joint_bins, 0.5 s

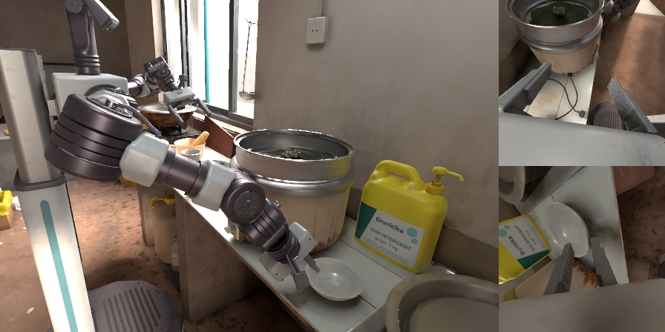R joints 71 108 -100 98 -24 3 -1, 364 -653 75, 61 -8 -79, -78 10 -62, 30. L joints 92 42 -60 143 -55 -1 -73, 371 -35 334, 16 -83 -53, -98 -7 -20, 104. Torso joints 614. Camera -50 -979 516, 55 76 -34, 82 -57 4

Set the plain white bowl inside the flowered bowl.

123 104 104 106 156 129 133 74 128 128 128 129 128 128 129 255 128
